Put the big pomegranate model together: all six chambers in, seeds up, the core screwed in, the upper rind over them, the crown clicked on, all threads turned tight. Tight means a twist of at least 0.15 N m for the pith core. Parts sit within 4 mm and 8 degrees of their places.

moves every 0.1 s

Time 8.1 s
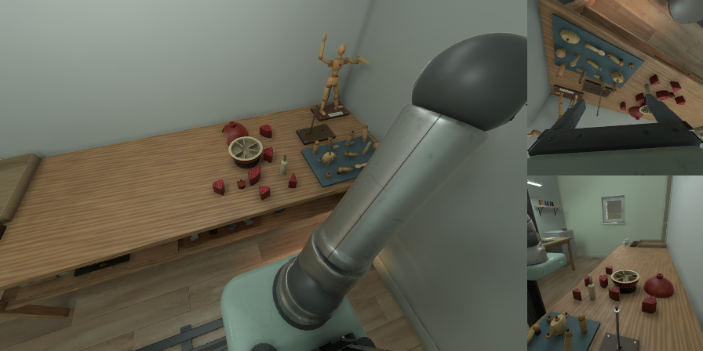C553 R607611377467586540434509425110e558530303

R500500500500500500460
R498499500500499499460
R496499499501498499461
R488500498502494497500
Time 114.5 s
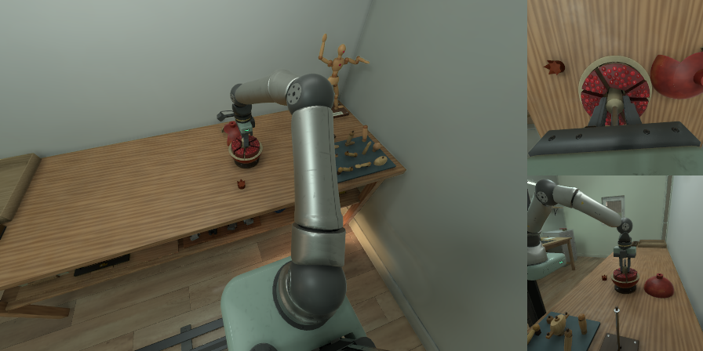C553 R480658417499600499478500598028e527561349

R500500500500553499500
R500500501500554500500
R500500501500552500500
R500500501500544500500
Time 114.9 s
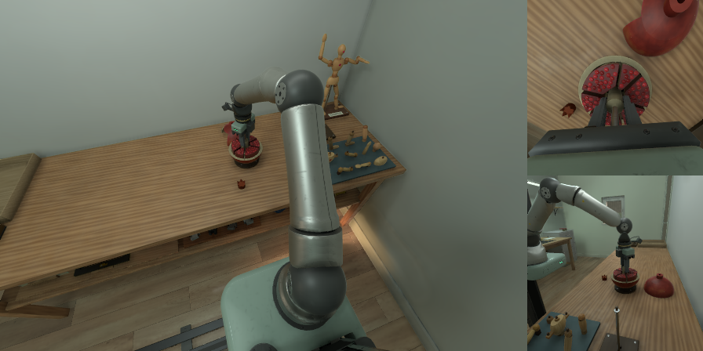C553 R480658417499600500555500584028e520558347

R500500501500537500500
R500500501500533500500e493499498
R500500501500531500500
R500500501500524500500
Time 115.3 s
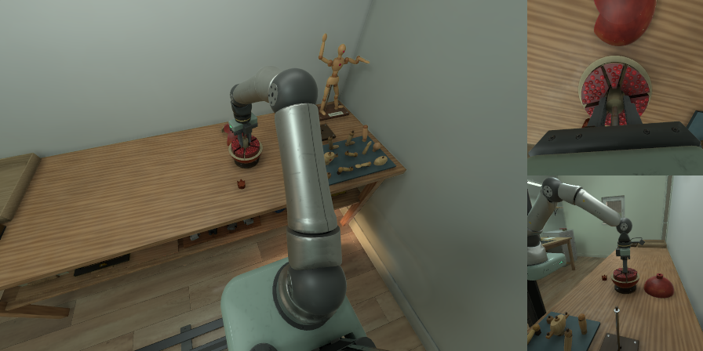C553 R480658417500600501586500551029e516557345

R500500500500492500500
hold
hold
hold
hold
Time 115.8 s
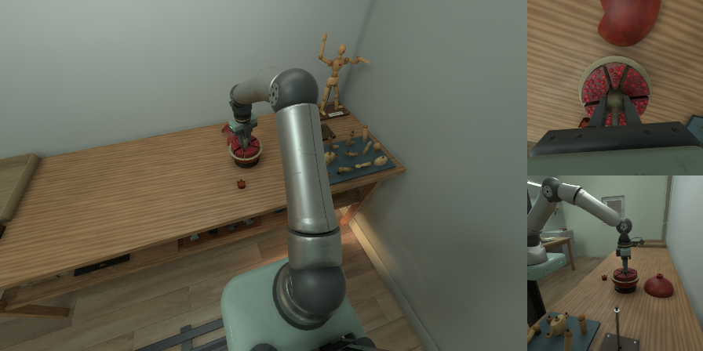C553 R480658417499600501580500560028e517557345

R500500500499507500504
R500500500499514499500
R500500500499516499500
R500500500499515500500
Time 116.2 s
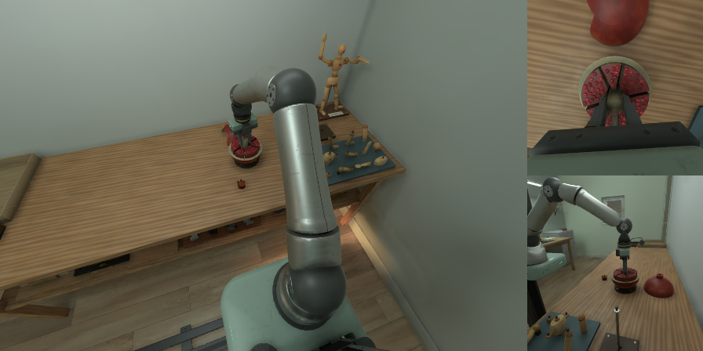C553 R480658417500600500588500547028e515557345

R500500500499513500500
R500500500500512500500
R500500500500508500504
hold
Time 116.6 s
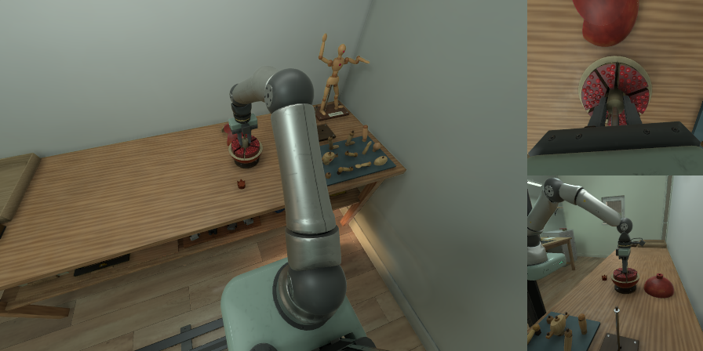C553 R480658417500600500593500537028e514557345

hold
hold
hold
R500500500500503500510
R500500500500503500507
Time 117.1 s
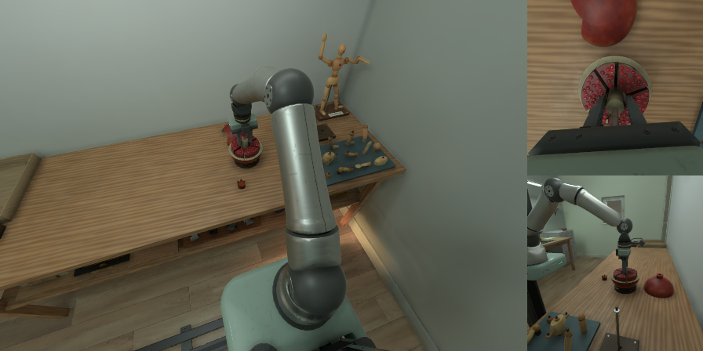C553 R480658417500600500594500535038e514557345

R500500500
hold
hold
hold
R500497500
